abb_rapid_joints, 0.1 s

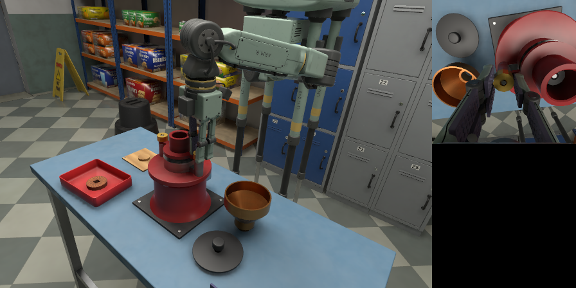R joints -60 101 79 84 79 102 163, 761 163 197, 0 0 -100, -17 -99 0, 26. Torso joints 606. Camera 1177 531 512, -70 -54 -47, -63 78 5
MoveAbsJ [-60.2,101.5,79.0,84.4,79.4,101.8,163.3], vmax, fine, tool0;
g_MoveTo 25.7;
Set_torso [606.2];

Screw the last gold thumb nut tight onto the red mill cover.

MoveAbsJ [-60.4,102.6,80.3,84.4,78.2,100.7,139.0], vmax, fine, tool0;
g_MoveTo 40.7;
